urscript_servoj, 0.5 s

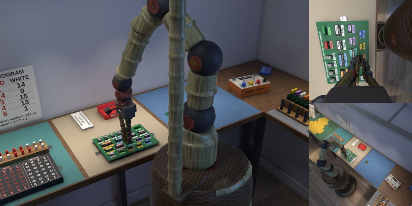R joints -3 -5 43 115 -1 29 109, 391 18 72, -5 -1 -100, -96 26 5, 6. Torso joints 248. Base. Camera -608 888 990, 60 -63 -49, -73 -69 -1
servoj([-0.0525, -0.0817, 0.7510, 2.0138, -0.0121, 0.5060, 1.8989])
rq_move(244)
set_torso([0.248])
set_base([0.000, 0.000, 0.0000])

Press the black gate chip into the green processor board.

servoj([-0.0530, -0.0632, 0.7709, 2.0110, -0.0198, 0.4719, 1.9079])
rq_move(254)
set_base([0.000, 0.000, 0.0002])
